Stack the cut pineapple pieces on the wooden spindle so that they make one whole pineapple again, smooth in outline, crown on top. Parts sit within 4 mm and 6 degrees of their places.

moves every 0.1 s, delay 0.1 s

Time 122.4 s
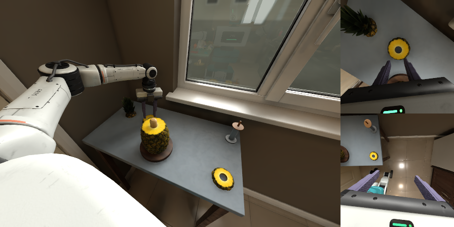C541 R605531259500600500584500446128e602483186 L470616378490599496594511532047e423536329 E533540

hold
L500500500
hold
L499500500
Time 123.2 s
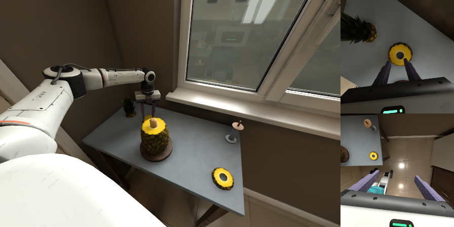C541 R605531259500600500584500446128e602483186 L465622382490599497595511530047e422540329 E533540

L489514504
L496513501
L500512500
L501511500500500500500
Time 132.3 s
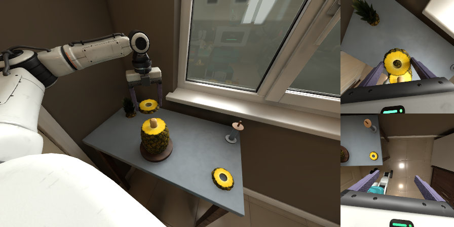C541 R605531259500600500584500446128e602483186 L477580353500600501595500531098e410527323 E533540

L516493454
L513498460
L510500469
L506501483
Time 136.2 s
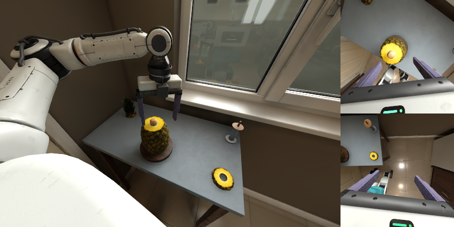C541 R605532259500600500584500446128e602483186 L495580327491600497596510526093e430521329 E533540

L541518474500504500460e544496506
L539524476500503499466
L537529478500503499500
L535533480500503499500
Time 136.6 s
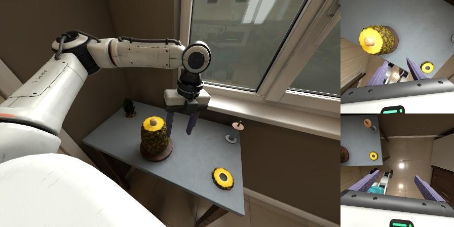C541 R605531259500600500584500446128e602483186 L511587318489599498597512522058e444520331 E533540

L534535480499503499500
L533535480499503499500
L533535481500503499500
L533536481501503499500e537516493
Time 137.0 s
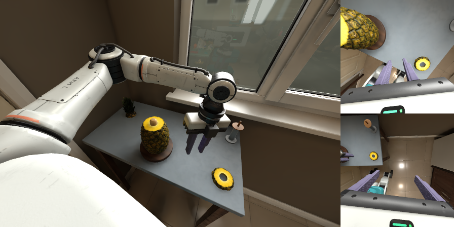C541 R605531259500600500584500446128e602483186 L528604307488599497598512516040e466529330 E533540

L532535481500503499500e538517490
L527529483500502499500e531516490
L521522488500502499500e521512492
L511511494
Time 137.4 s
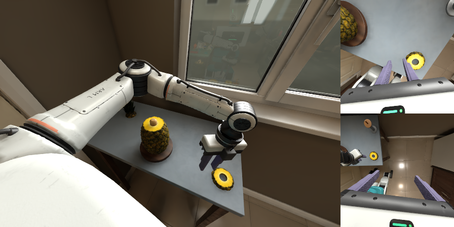C541 R605532259500600500584500446128e602483186 L540618299488599498598512513040e480536326 E533540

L503503498
L500500500
hold
L502500500
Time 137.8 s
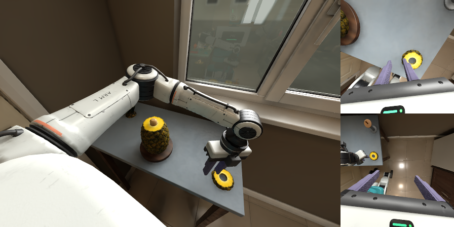C541 R605532259500600500584500446128e602483186 L542620298489599498599511512040e481536326 E533540

L508504498
L514509495500500499500
L517512494
L517513494
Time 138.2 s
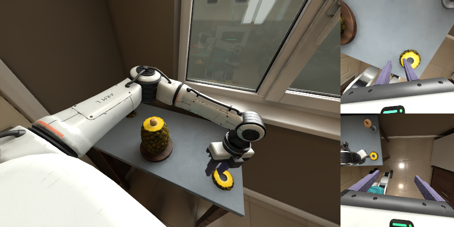C541 R605532259500600500584500446128e602483186 L546623297490599498599511512040e486539323 E533540

L511513496
L504513498
L501512500
L500511500
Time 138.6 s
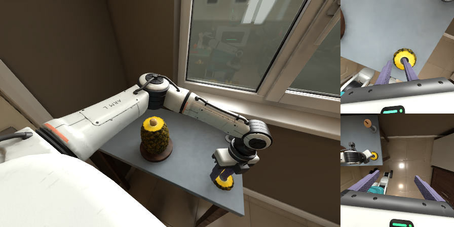C541 R605532259500600500584500446128e602483186 L550628296490599498599510512040e489543321 E533540

L500507500
hold
hold
L500499500501500500497
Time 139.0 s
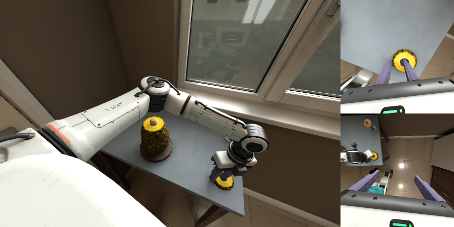C541 R605532259500600500584500446128e602483186 L550631296490599498599510512040e489544321 E533540

hold
L500500500500500500500
hold
L500500500500500500497
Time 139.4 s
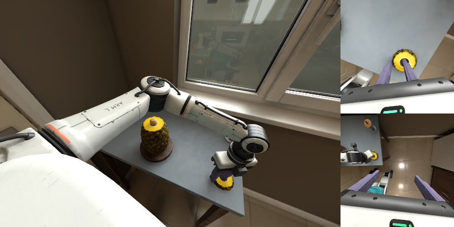C541 R605532259500600500584500446128e602483186 L550631296490599499599510512037e489544321 E533540

hold
L500500500500500500497
hold
L500500500500500500497
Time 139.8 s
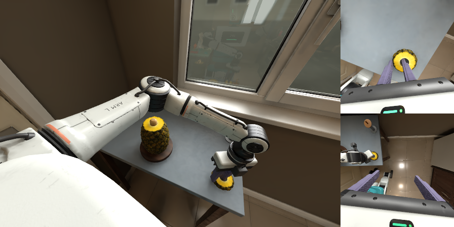C541 R605532259500600500584500446128e602483186 L550631296490599499599510512030e489544321 E533540

hold
hold
hold
L495492501500498500500
L488485502501496500500
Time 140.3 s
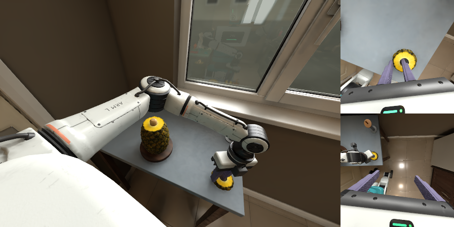C541 R605532259500600500584500446128e602483186 L550630296490599499599510512030e489544321 E533540

L474487505504493501500e483485511
L460493508506489503500e475485513
L452495509506486503500e470488514
L449495509506485503500e467488513
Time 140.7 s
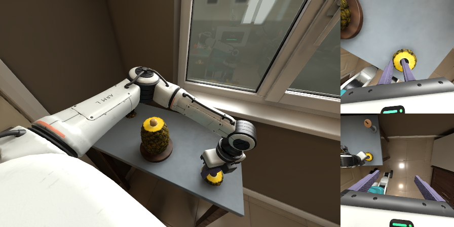C541 R605532259500600500584500446128e602484186 L534626299487599505595511529029e478537327 E533540

L448496509506485503500e469488510
L448496509507485504500
L448495509507485504500
L449496509506486504500
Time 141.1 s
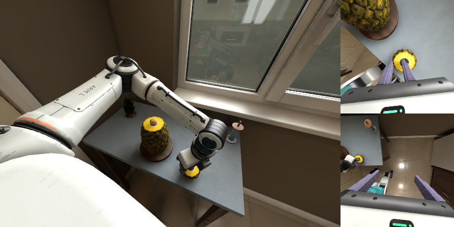C541 R605531259500600500584500446128e602483186 L511623303481598511585510551029e463532332 E533540

L457502510505489503500
L467509511504492502500
L480512508502495502497
L492512505500498501496
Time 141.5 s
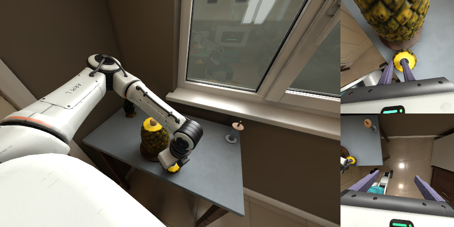C541 R605531259500600500584500446128e602483186 L496626307477596514578509562029e452533333 E533540

L498508502500500501508
hold
hold
hold
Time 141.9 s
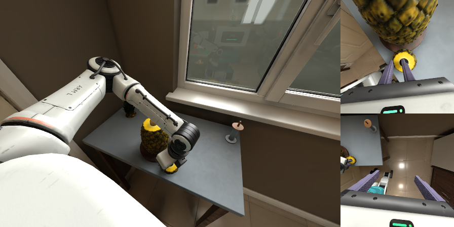C541 R605532259500600500584500446128e602483186 L496628308476596514577510563028e452534333 E533540

L501500500500500500508
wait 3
L500500500500501500510
L500500500500501500506
hold
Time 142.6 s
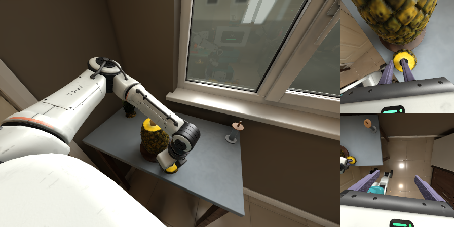C541 R605532259500600500584500446128e602483186 L496628308476596515578510562028e452534333 E533540

hold
hold
hold
L502495500500500499500
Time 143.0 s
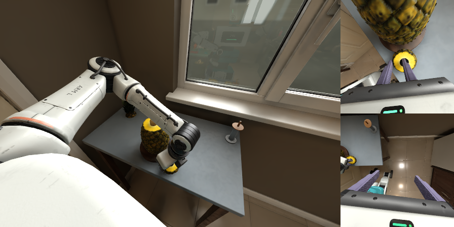C541 R605532259500600500584500446128e602483186 L496628308476596515578510562034e452534333 E533540

L505485499501500498500e500487499
L510483502502501497500e503487498
L515491508504502494500
L513498509504502494500
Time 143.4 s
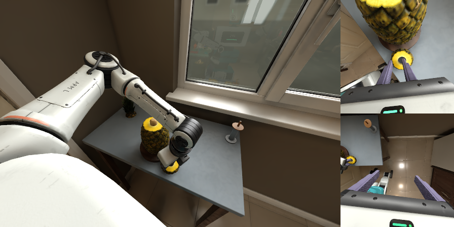C541 R605531259500600500584500446128e602483186 L500623309482597518579503561034e452530333 E533540

L506500505
hold
hold
hold
hold
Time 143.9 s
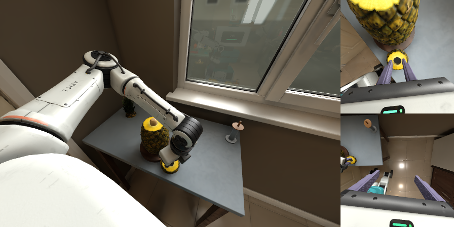C541 R605531259500600500584500446128e602483186 L502623310485597520580500560034e452530333 E533540

hold
L500501499
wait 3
L500500500501500500540
L500500500501500500540
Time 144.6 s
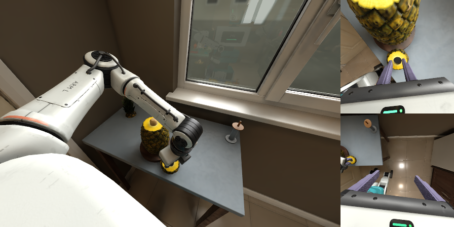C541 R605531259500600500584500446128e602483186 L502623310485597520580500560034e453530333 E533540

L500500500500500500540
L500500501500500500540
L500500501500500500540
L500500500500500500530
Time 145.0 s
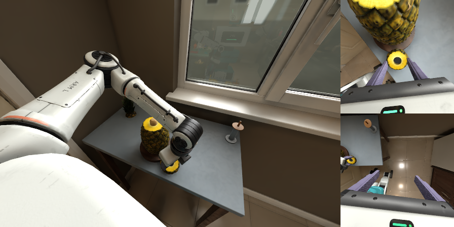C541 R605531259500600500584500446128e602483186 L502623310485597521580500560074e453530333 E533540

hold
hold
hold
hold
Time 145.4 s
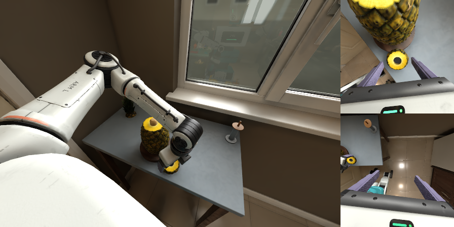C541 R605531259500600500584500446128e602483186 L502623310485597521580500560100e453530333 E533540

L499504501
L498511503
L498515504501500500500
L498514503
